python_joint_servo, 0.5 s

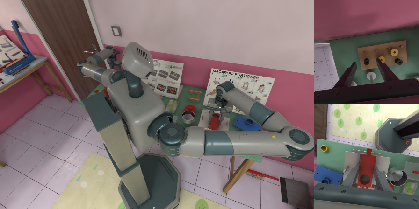R joints 93 44 -89 132 -87 90 -127, 455 -167 181, 0 0 -100, -58 81 0, 49. L joints 112 113 -113 80 82 -85 2, 230 858 57, 0 0 -100, 55 -83 0, 71. Torso joints 698. Base. Camera -127 -495 987, 34 60 -73, 83 -56 -7
right.servo_j([1.624, 0.772, -1.553, 2.309, -1.514, 1.575, -2.222])
right.gripper.move(0.049)
left.servo_j([1.950, 1.965, -1.972, 1.389, 1.435, -1.482, 0.042])
left.gripper.move(0.071)
torso.move(0.698)
base.move(0.000, 0.000, 0.000)

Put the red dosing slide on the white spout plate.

right.servo_j([1.607, 0.768, -1.562, 2.306, -1.537, 1.568, -2.222])
right.gripper.move(0.039)
